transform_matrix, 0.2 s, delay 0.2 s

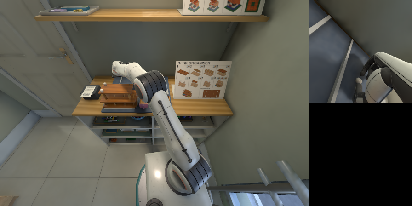R 744 181 27, -17 -34 -93, 90 -43 -1, 15, tips 25 41 155, 25 92 157, 9 62 105, -14 57 94, -30 56 84. Base. Camera 18 148 655, 64 -8 -77, -12 -99 0
matrix: 0.395 0.903 -0.168 0.744 0.838 -0.429 -0.336 0.181 -0.376 -0.008 -0.927 0.027; gripper: 0.015; thumb: 0.025 0.041 0.155; index: 0.025 0.092 0.157; middle: 0.009 0.062 0.105; ring: -0.014 0.057 0.094; little: -0.030 0.056 0.084
base: 0.000 0.000 0.000

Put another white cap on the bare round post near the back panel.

matrix: 0.293 0.905 -0.310 0.743 0.636 -0.426 -0.643 0.181 -0.713 -0.009 -0.701 0.029; middle: 0.009 0.062 0.106
